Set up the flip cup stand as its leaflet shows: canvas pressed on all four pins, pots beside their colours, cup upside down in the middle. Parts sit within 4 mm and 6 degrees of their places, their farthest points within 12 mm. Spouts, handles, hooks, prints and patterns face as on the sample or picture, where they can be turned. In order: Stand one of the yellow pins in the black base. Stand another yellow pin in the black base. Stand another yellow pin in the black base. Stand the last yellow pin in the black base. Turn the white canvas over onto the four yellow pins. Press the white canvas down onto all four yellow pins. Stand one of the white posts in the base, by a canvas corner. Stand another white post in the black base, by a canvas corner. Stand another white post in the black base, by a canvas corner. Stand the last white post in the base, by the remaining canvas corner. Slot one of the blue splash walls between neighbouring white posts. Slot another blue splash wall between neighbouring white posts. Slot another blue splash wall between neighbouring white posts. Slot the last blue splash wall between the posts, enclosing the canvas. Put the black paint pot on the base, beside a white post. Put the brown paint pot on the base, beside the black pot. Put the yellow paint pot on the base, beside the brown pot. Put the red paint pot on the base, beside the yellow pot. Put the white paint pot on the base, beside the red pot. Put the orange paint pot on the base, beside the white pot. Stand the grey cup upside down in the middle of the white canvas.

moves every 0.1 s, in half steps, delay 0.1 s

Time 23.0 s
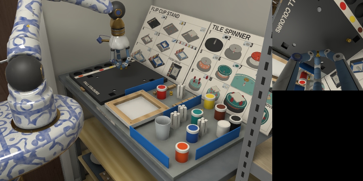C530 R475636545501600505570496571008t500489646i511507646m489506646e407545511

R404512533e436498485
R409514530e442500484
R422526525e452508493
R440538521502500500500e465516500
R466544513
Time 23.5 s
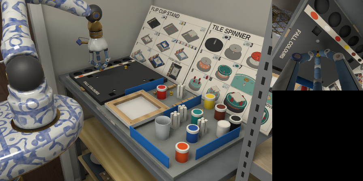C530 R451641553501600506571495571008t500489646i511506646m490506646e390545508

R487538503
R498522500
hold
hold
hold
hold
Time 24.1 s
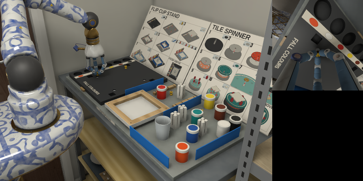C530 R448648554501600507571495571008t500489646i511506646m490506646e388548509

R500500500
R500504502498500501500
R497508503495500503500
R498510501
R498510500
R500510500t500507497i488494494
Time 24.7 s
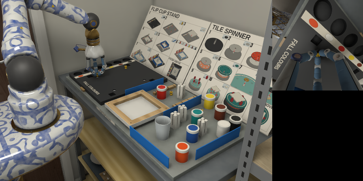C530 R448650554500600504571497571008t500489646i511506646m490506646e388550511

R500510500
R500508500
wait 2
Rt500504498i493496496m507496496
Rt500501500i499499500m501499500
R500500500t500499500i501500500m499500500
Rt500498500i501501500m499501500
Rt500498500i502501500m498501500
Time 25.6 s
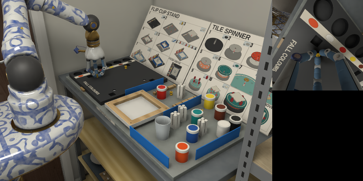C530 R448651554500600504571497571011t500487647i513507647m488507647e389550511

Rt500497500i502501500m498502500
Rt500495500i504502500m496503500
Rt500495500i503502500
Rt500495500i501501500m497501500
Rt500496500
hold
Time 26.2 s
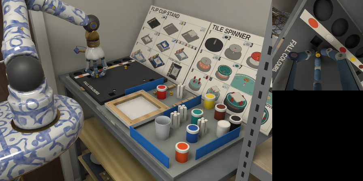C530 R448651554500600504571497571021t500481646i516509647m484509647e389550511

Rt500500501
Rt500501500
Rt500502500
hold
R500494500
R500478500
R507458496500498500500e497484487
R523442489500496500500e506476485
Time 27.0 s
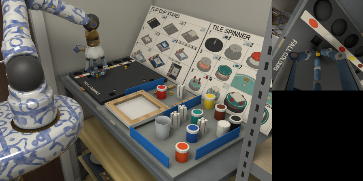C530 R448649554500600504571497571021t500482646i516509647m484509647e389549510

R543442481500492500500e523472489
R568460471498488500500e544480498
R585478462498484500500e556488505
R592488460498482500500e562494508
R590490459498482500500e566496509
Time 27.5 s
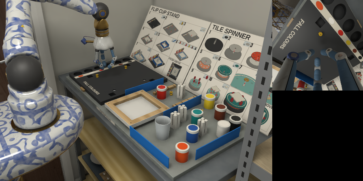C530 R462637548500600504564497577021t500482646i516509647m484509647e397544509

R590490459498484500500e566500507
R592490460499484498500e567502505
R592494458499484498500e569506504
R590494459498484500500e569508502
R592494460498482500500e572512500
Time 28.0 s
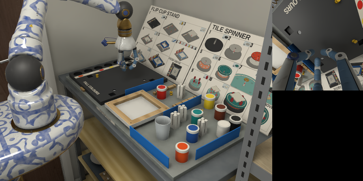C530 R487635537500600502550498586021t500482646i516509647m484509647e416544510

R592496460499482498500e572514498
R592498460499484498500e573518495
R592500460500484498500e576520491
R590500459500484500500e577524487
R587502461499484498500e575526485
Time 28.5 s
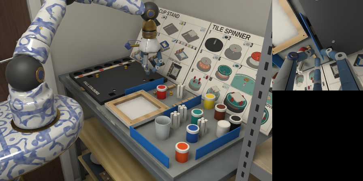C530 R513634526500600501535499594021t500482646i516509647m484509647e437548509

R580506465499484498500e568528483
R564512472500488498500e559526485
R541524481500494498500e537522492
R521526490500496498500e519516498
hold
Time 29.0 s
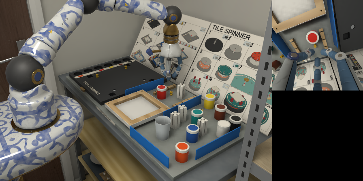C530 R532637517500600500524500597021t500482646i516509647m484509647e454556506

R500502500
hold
hold
R502520492
R503542486
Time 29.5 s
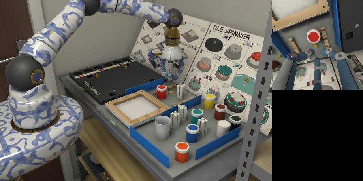C530 R533639517500600500523500597021t500482646i516509647m484509647e455557506

R502556490500502500500
R501560496
R500548498
R500530500e502518509
R498514500
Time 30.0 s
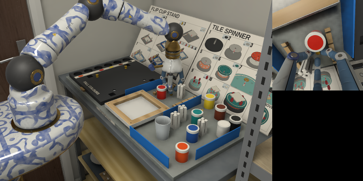C530 R534652515500600500524500597021t500482646i516509647m484509647e458562507

hold
hold
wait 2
Rt500505500i496497500m505498500
hold
Rt500505500i496497500m505497500
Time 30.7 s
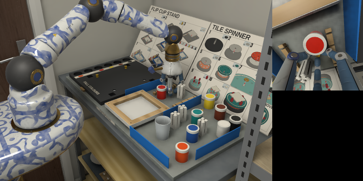C530 R533654515500600500524500597019t500483647i515509647m484509647e457563507

Rt500505500i495497500m505497500
Rt500505500i495498500m505497500
Rt500501499i497499498m503498498
Rt500504497i493496495m507496495
Rt500507495i489494492m511493492
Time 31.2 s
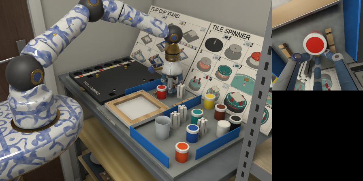C530 R533654515500600500524500597010t500488647i511507648m489507648e457563507

Rt500509496m512494493
Rt500508496i490494494m511494494
hold
hold
R500484500
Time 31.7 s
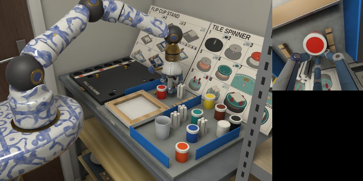C530 R533654515500600500524500597008t500488646i511506646m489506646e457563507

R502468500
R500452500
R498440501
R489432512
R476434525e469472503
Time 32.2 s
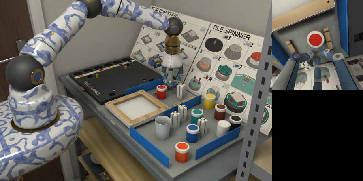C530 R533644515500600500524500597008t500488646i511506646m489506646e456558506

R455456545e454480514
R438482562e446484520
R433496568500498500500e443490524
R430500570
R431506568
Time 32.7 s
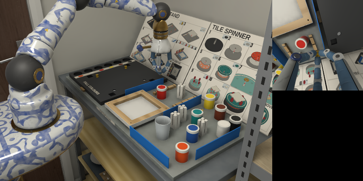C530 R520635528501600500523499597008t500488646i511506646m489506646e443552509

R435514565500500500500
R449536550
R468554532e478524522
R484552515e492526519
R495540505
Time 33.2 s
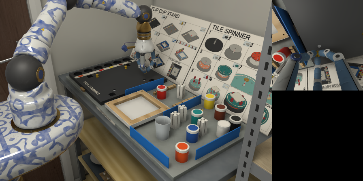C530 R505642543501600500523500597008t500488646i511506646m489506646e432555515

R500522500
hold
hold
hold
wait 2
R500504500498500500500
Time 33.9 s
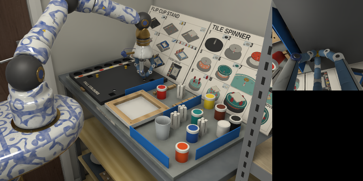C530 R505648544501600501523499597008t500488646i511506646m489506646e433557516

R502508500494498499500
R502510500
R500510500
R500510500
R500510500t500508496i490495495
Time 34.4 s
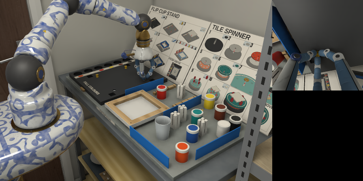C530 R505650544502600498522502598008t500488646i511506646m489506646e433559517

R500506500
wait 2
Rt500504498i495497498m505497497
Rt500499500i500499500m501500500
Ri501500500m499500500
Rt500498500i501501500m499501500
Rt500498500i502501500m498501500
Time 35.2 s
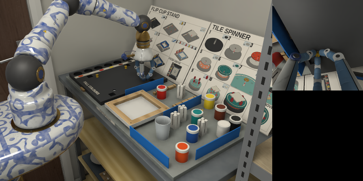C530 R505651544501600498522502598012t500486646i512506646m488507647e433559517

Rt500497500i502502500m498502500
Rt500497500i503502500m497502500
hold
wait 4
R500482500
R500460500
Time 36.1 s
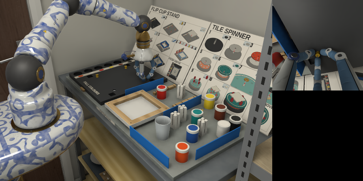C530 R505651544501600498522502598019t500483646i515508646m485509647e433560517

R501436496500502500500t500499500
R509422490500506498500m499500500e493470484
R526432469500514498500e504476482
R546450445502524499500i501501500e521482482
R559472432503530497500
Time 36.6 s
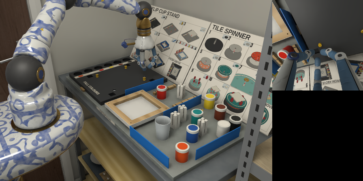C530 R507635541503600498527501596020t500482646i515508646m484509647e432553514

R562488426501532496500
R563494424501534496500
R563496422503534497500e542506485
R563496422503534495500e542510487
R565498425503534495500
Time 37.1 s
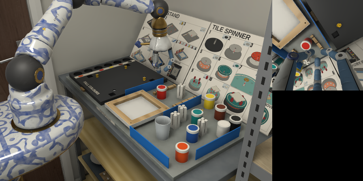C530 R524631521505600500555497583021t500482646i516509646m484509647e443551509

R565500425503534495500
R563502422503534497500
R563502424503534497500e553518475
R563504424503534495500e553522475
R563506422503534495500e552522469
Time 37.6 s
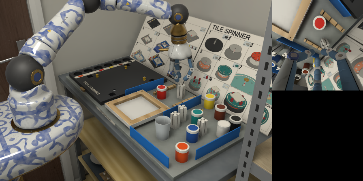C530 R542631500508600501579493561021t500482646i516509646m484509647e457555502

R560508426505532495500e555524466
R554520435505528495500
R543534448503522497500
R525538471500514498500
R511536488500506498500
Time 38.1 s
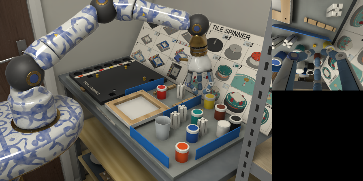C530 R558636481512599501592489536021t500482646i516509646m484509647e471562494

R501522496
hold
hold
hold
R499516498
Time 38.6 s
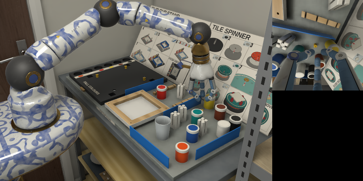C530 R559641480513599501593488534021t500482646i516509646m484509647e473564493

R495536495
R497548495
R499552498e506528510
R499542498
R500526500
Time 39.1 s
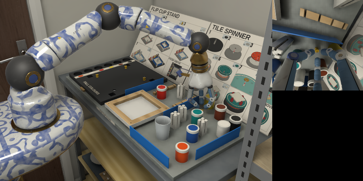C530 R559651479512599501593488534021t500482646i516509646m484509647e474568495

R500512500
hold
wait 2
Rt500504500i496498500m505498500
hold
Rt500504500i496498500m505497500
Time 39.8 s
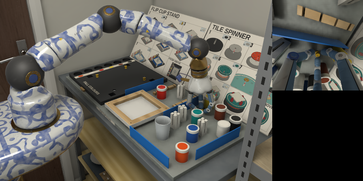C530 R559654479513599501593488534020t500482646i516509646m484509647e474570495

Rt500504500i496498500m505497500
Rt500504500i496498500m505497500
Rt500500501i496497500m501499499
Rt500502499i496498498m504497497
Rt500505497i493496495m509495494
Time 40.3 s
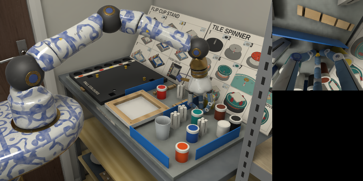C530 R559654479513599501593488534010t500487647i512507647m489507648e474570495

Rt500508496i491495494m511494494
Rt500506497i493496496m509496496
Rm508496496
hold
hold
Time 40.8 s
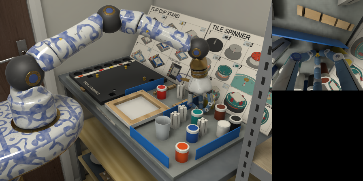C530 R559654479513599501593488534009t500487646i511506646m490506647e474570495

R500488500
R500472500
R498442501
R493418504500498500500
R468420515500488502500
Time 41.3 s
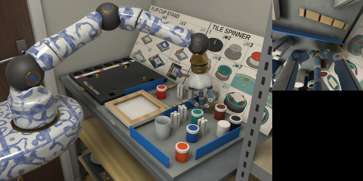C530 R559648479513599501593488534009t500487646i511506646m490506647e473566494

R440436527497478503500e446448522
R419460539497472503500t500507496i492495495m509495495e431452533
R407484546499466506500t500508496i491494495m510495495e425452532
R403494547499464506500i490494494m511494494e424454525
R403498547499464506500e423458521
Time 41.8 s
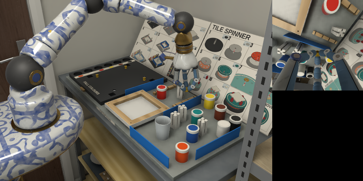C530 R542633487511599503584490553008t500488646i511506646m490506647e458552500

R403498547497464505500
R403498547497464505500
R403500547499464506500
R403502547499464506500e429468498
R403504547499464506500e429472496
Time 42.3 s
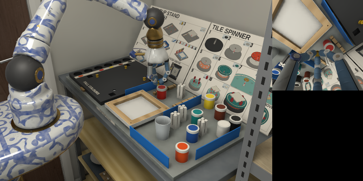C530 R515633500506600504562493578008t500488646i511506646m490506646e436540502

R402504549501464506500e433472488
R405504548501464504500e436472483
R405506546501464504500e441476482
R405508548501464504500t500507496i492495495m509495495
R409514545501466504500t500506497i493496496m508496496
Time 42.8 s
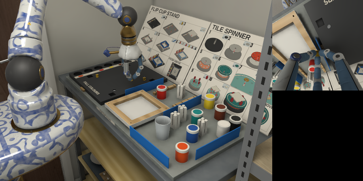C530 R488634513501600506532494595008t500488646i511506646m490506646e417532499

R429536533501474504500t500505497m507496496
R454556522499484504500
R479556511500492502500t500506497m508496496e504522528
R493544503t500507497i492495496m509495496e507520522
R498524500t500508497i490494495m510495495
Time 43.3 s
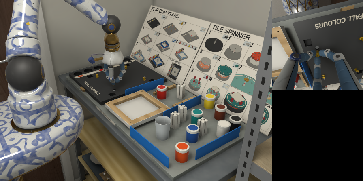C530 R472644521497600506512495599009t500487646i511506646m490506646e411532500

Rt500508496m511494494
Ri490494494
hold
R502500499
R500504498504500499500
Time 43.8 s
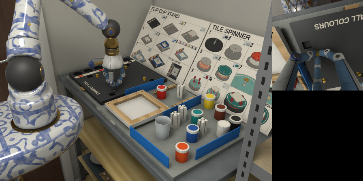C530 R471648521497600506512494599008t500488646i511506646m490506647e412534501

R500508498507500497500t500505498i493496497m507496496
R500510498505500497500
R500510500
R500510500i493496496
R500510500
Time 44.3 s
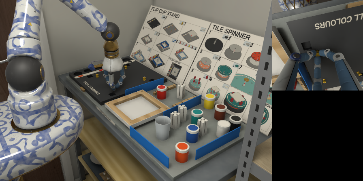C530 R471650521499600509511491599009t500487646i511506646m490506647e413533500

hold
R500502498
hold
hold
Rt500505498i494497497m506497497
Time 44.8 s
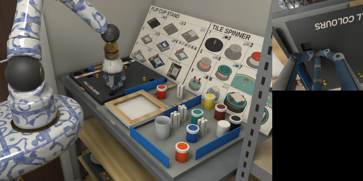C530 R472651521499600510512491599009t500487646i511506646m490506647e414534501

R500500500t500502499i498499499m502499499
Rt500499500i501500500m499500500
Rt500498500i501500500m499500500
Rt500498500i502501500m498501500
Rt500497500i502501500m498501500
Rt500496500i503502500m497502500
Rt500496500i502501500
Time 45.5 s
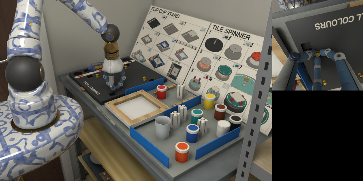C530 R472651521499600509512491599013t500485646i514507646m488507647e414534501

Rt500496500
hold
hold
hold
R500486500t500496501i503502500m496503500
R500468500t500488501i508505500m491505500
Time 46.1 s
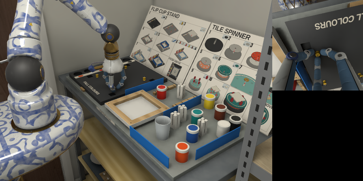C530 R472651521499600509512491599020t500481646i515508646m486508647e414534501

R500452500t500486501i513508500m486508500
R500442500t500490500e477478474
R500442502e477480476
R500452502
R500474500
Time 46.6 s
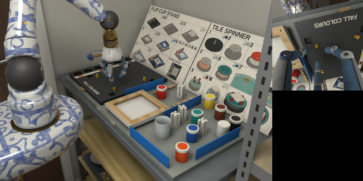C530 R471637521499600510512491599049t500467647i528516646m472516647e409528495

hold
hold
hold
R500500498
R506502493500496502500
R514506485497494503500
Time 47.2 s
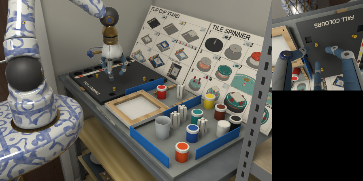C530 R472635521499600509511491599050t500467646i529516646m471517647e409527493

R522510478497492503500e533502501
R527514473499488504500e544498496
R533516465499484506500e553498494
R536516459499482506500e560500489
R540516454501480506500e563500484
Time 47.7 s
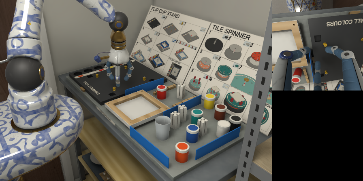C530 R479639513493600507500493600050t500467646i529516646m471517647e418527493

R541516448503478507500e569500477
R544514445504478507500e571498469
R542510442506476508500e570498463
R541508440509476506500e566498454
R541506440512476503500e562498447
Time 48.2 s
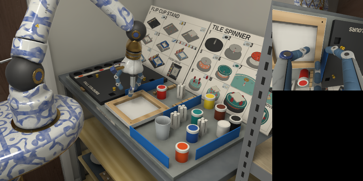C530 R490642498485598509479488597050t500467646i529516646m471517647e437527486

R541504440512476501500e556498443
R539500439513476499500e549498442
R536496441513478499500e541498440
R532494444513480497500e532498442
R528494449512482494500e525496444
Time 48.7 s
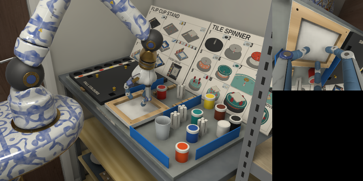C530 R501643482482597517458477588050t500467646i529517646m471517647e452527470

R523494454510484494500e518496451
R520494459507488496500e512498458
R516494467507490496500e508500467
R512494476505492495500e505498477
R506496485e504498484
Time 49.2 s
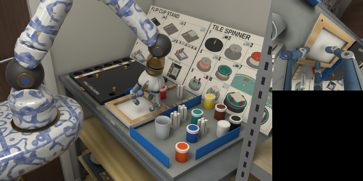C530 R507641471484596522446472579050t500467646i529516646m471517647e457526457

R503498495500498500500
hold
hold
R498500500
hold
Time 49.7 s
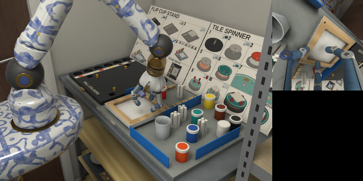C530 R507641470484596522444473578050t500467646i529517646m471517647e457526455

R501512496
R502526492
R502540492
R501546494
R499540498500502500500
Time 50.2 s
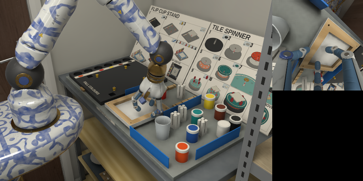C530 R508647468484596523444472578050t500467646i529517646m471517647e461528455

R498528500
R500514500
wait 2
Rt500501500i499500500m502499500
Rt500506500i494497500m506496500
Rt500512500i490494500m511494500
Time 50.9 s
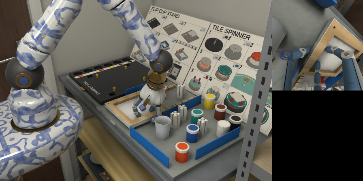C530 R508653468484596523445472579049t500468646i528517646m472516647e464531455

Rt500512500i490494500m511494500
Rt500499500i490494500m507496500
Rt500502498i498498498m503497497
Rt500505497i494496496m507495495
Rt500510496i492495494m510494494
